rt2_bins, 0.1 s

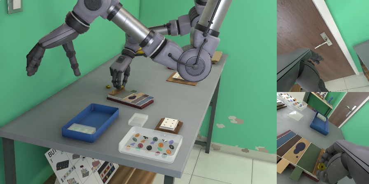R 347 -372 49, 0 -1 -100, 57 82 -1, 17, tips 16 31 124, 22 64 125, 5 63 125, -12 42 56, -28 39 51. L 506 290 317, 0 0 -100, -100 0 0, 96, tips 15 12 123, 26 -105 124, 5 -106 125, -16 -106 122, -40 -102 103. Base. Camera 297 1235 626, -2 -94 -35, -100 0 6

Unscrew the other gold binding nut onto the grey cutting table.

0 128 128 128 128 128 169 249 127 127 129 128 128 128 128 128 128 128 128 128 128 129 128 128 128 128 128 128 128 0 128 128 128 128 128 128 128 128 128 128 128 128 128 128 128 128 128 128
